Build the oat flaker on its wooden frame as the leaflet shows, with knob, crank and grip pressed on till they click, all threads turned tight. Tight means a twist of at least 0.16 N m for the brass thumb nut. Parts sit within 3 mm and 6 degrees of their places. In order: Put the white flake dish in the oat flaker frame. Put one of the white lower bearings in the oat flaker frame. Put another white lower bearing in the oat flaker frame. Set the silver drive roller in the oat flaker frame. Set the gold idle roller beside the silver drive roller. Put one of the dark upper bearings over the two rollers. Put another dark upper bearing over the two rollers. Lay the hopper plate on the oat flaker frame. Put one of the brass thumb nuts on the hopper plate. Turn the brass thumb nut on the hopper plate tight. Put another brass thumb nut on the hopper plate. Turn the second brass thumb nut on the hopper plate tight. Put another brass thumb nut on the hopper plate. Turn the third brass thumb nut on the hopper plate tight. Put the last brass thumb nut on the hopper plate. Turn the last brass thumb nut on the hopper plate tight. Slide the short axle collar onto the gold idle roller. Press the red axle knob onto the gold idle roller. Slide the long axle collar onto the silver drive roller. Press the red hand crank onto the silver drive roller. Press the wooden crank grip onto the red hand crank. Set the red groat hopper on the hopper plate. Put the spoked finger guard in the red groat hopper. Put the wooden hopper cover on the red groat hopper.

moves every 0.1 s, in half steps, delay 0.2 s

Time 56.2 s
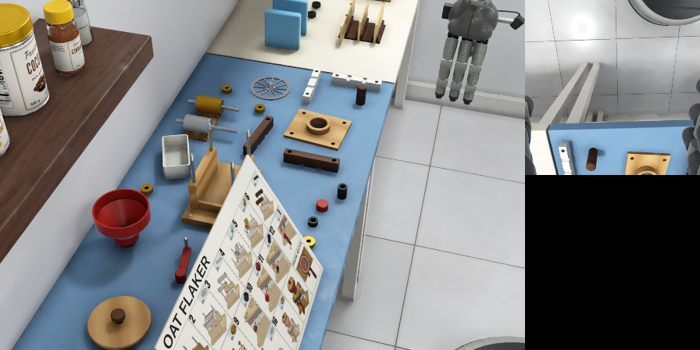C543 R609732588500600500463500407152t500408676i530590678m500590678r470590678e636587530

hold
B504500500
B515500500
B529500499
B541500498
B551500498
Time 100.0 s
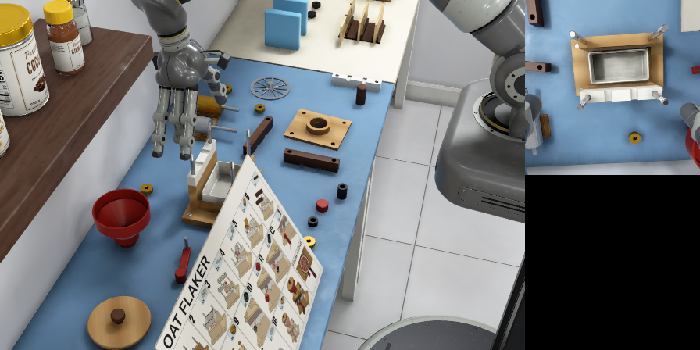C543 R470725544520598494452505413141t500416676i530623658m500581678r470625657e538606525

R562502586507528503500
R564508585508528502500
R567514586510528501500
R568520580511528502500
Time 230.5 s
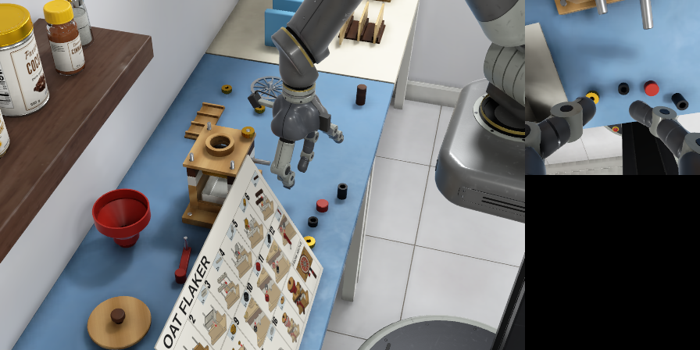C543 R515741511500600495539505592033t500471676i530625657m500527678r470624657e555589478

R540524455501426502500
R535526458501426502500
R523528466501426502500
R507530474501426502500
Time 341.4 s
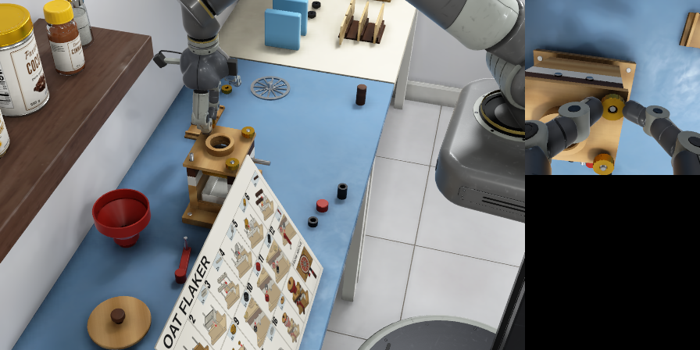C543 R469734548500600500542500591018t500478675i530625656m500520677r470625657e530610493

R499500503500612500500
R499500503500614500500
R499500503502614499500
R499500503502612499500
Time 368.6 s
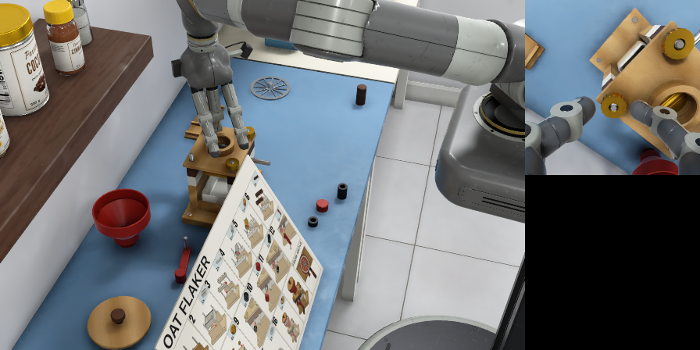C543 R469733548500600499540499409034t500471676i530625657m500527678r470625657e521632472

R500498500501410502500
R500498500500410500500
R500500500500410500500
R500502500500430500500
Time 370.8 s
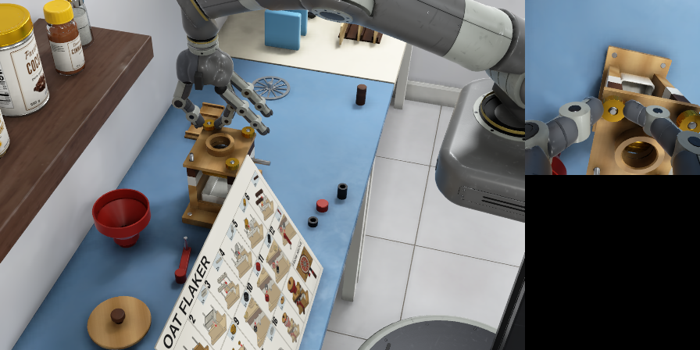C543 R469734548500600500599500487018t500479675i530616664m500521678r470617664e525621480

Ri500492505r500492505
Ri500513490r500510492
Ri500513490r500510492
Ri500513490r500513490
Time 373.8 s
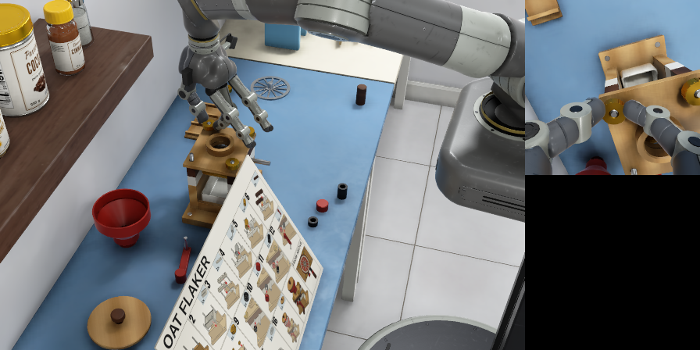C543 R469734549500600501580500440017t500481675i530626655m500521678r470626656e523627475

R496500493498512501500
R496500493498522501500
R495502492498516501500
hold
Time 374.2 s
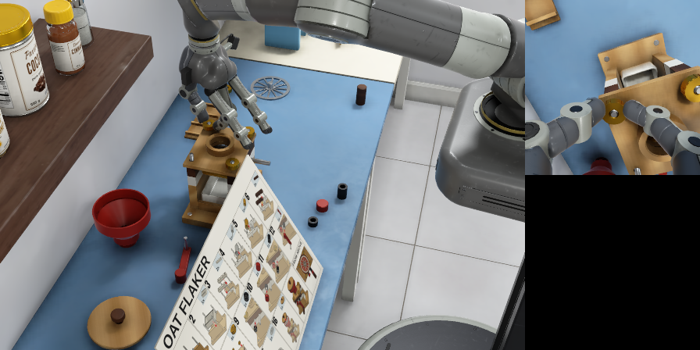C543 R469734549500600501576500435017t500481675i530626655m500521678r470626656e523627474

R493500493
hold
Rt500517493i500500501m500471487
Rt500506498m500490497
Rt500499500i500499500m500501500
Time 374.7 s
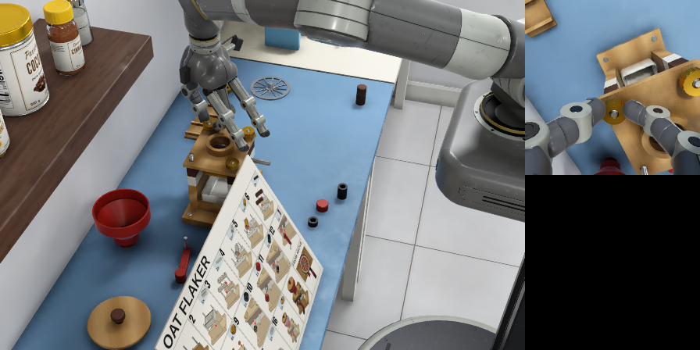C543 R469734549500600501573500432017t500481674i530626655m500521678r470626656e523628474

Rt500498500i500501498m500501500
R496502493500502500500t500497500i500503497m500502499
Rt500496500i500503497m500502499
Rt500493500i500504496m500504499r500500501
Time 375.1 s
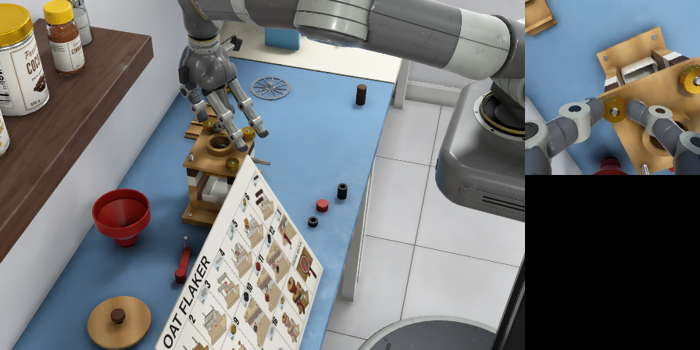C543 R469734548500600500573500431023t500479675i530623658m500524679r470626656e523628474

Rt500492501i500502498m500503500r500499501
Rt500495501i500502498
hold
Ri500501499
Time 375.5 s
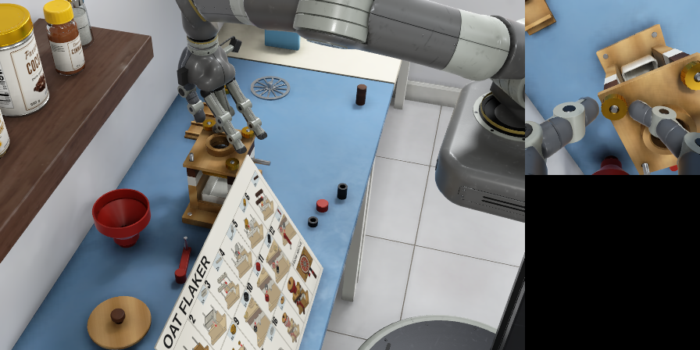C543 R468734548500600500572500431033t500472675i530625657m500527678r470625656e522628473

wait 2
R500478500i500501499
R501456502500498500500
R500460504499484498500
R500478514499466498500
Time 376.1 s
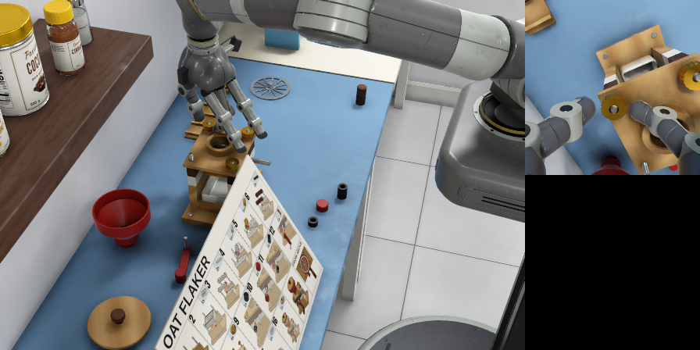C543 R468731548500600500573501431034t500470676i530624658m500528678r470625657e524625473

R500498540499450498500
R502514565499438498500
R503528586498434497500
R503536598498434497500
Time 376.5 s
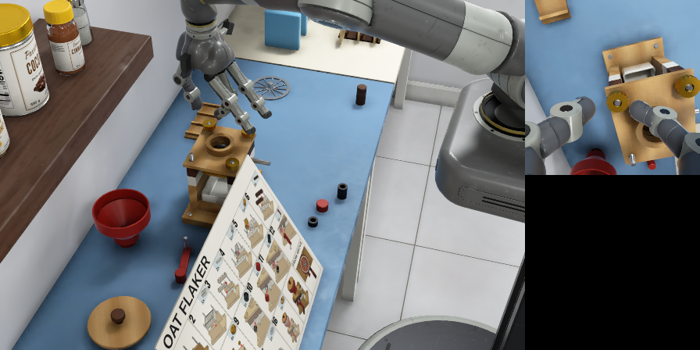C543 R469727554501600500590499456034t500470676i530624658m500528678r470625657e523622483

R503538600496432498500
R503538600497430499500
R504538602497430502500
R504538599497430502500
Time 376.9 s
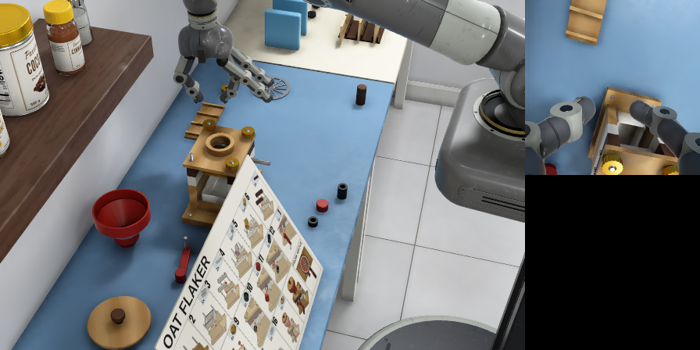C543 R469735575504600499600496507034t500470676i530623658m500528678r470625657e520627506

R504536599497428502500
R505538601497426502500
R507538600498426504500
R509538599499428506500
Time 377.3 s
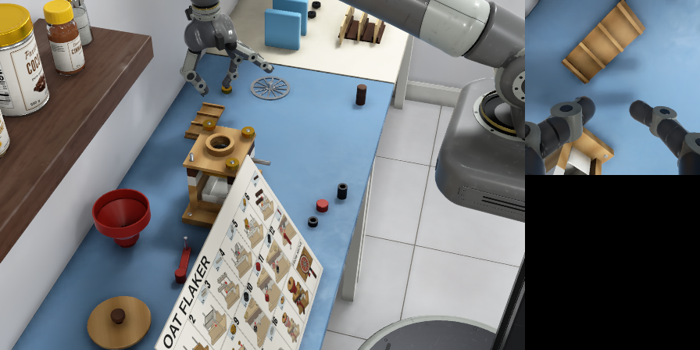C543 R470744597505600498581497559034t500470676i530623658m500528678r470625657e521636529

R510538598500428507500
R512538597502426506500
R510536582502428506500
R507536562502434506500
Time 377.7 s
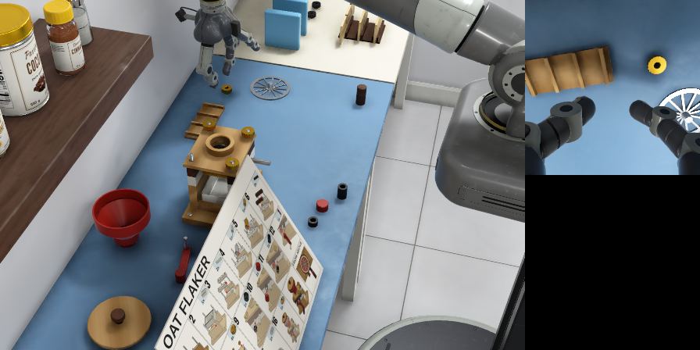C543 R472752619503600499537500593034t500470676i530623658m500528678r470625657e527649550

R504530536500448504500
R501522513501464502500
R498512504501482502500
hold
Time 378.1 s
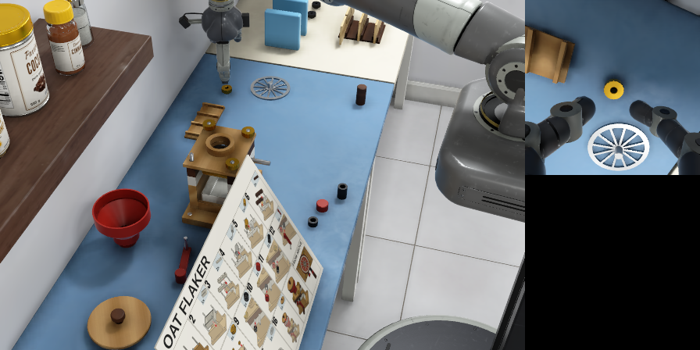C543 R474759631501600499492501600034t500470676i530623658m500528678r470625657e532658559

R500500500
hold
R499502498
R501520497
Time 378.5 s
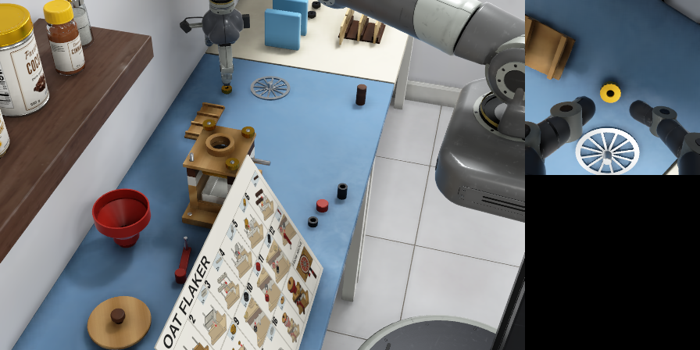C543 R474760632500600500487500599034t500470676i530623658m500528678r470625657e532658559

R503538498
R502540499
R500532500
R500526500
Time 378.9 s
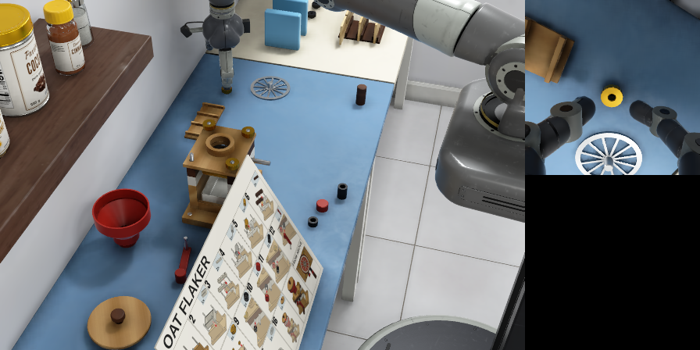C543 R474765631500600500487500599034t500470676i530623658m500528678r470625657e532662560

R499522498
R499512498
hold
hold
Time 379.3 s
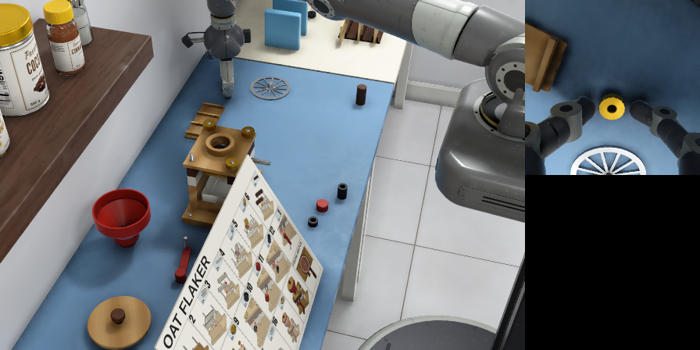C543 R474771631500600500487500599034t500470676i530623658m500528678r470625657e532666560

hold
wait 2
R500500500t500505500i500501499m500495500
hold
Rt500505500m500495500
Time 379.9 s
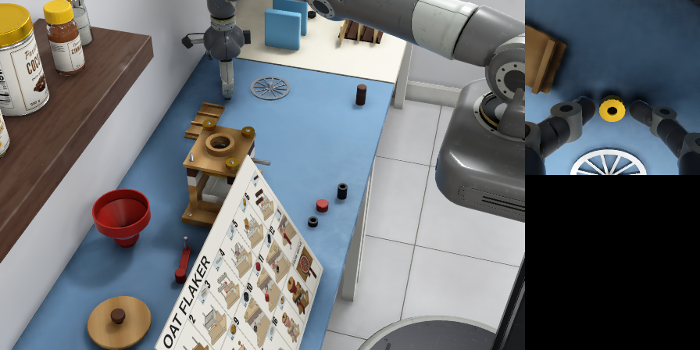C543 R474771631500600500487500599033t500471676i530623658m500527678r470625657e532666560

Rt500505500m500495500
Rt500505500m500495500
Rt500504499m500494498r500499501
R500500500t500512495i500499501m500480492r500495504
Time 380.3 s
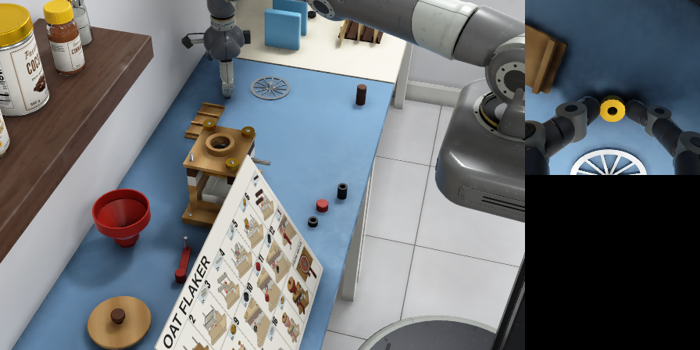C543 R474771631500600500487500599023t500476676i530623659m500522679r470625657e532666560

Rt500521491i500495504m500468484r500493506
Rt500523489i500505495m500464481r500503498
Ri500505495m500465482
Rt500522490
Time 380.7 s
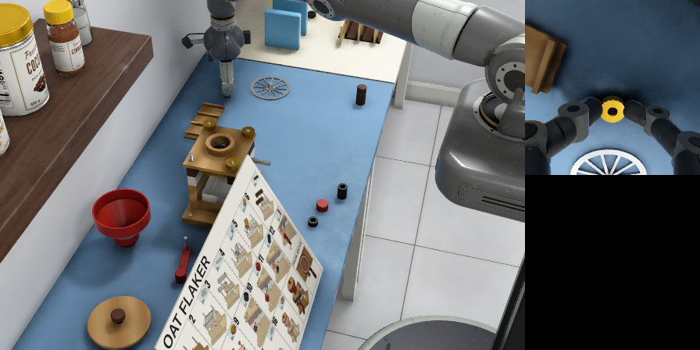C543 R474771631500600500487500599019t500478675i530620661m500520677r470621660e532666560

Ri500502498r500502498
hold
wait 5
R500476500500496500500
R501452497500488500500
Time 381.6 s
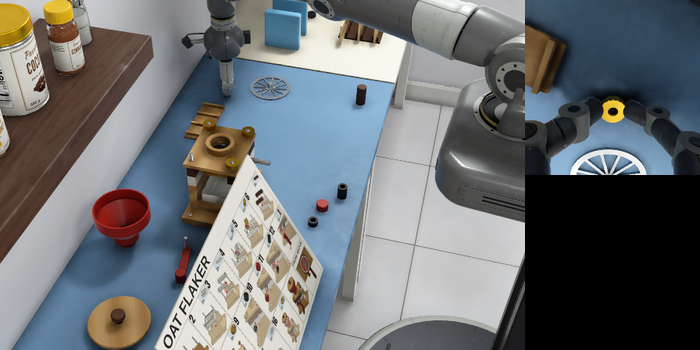C543 R474771631500600500487500599019t500479675i530626656m500520677r470625656e532666560

R504438481499466498500e489436476
R510440460496442498500
R512444438492430495500
R516450421490424495500
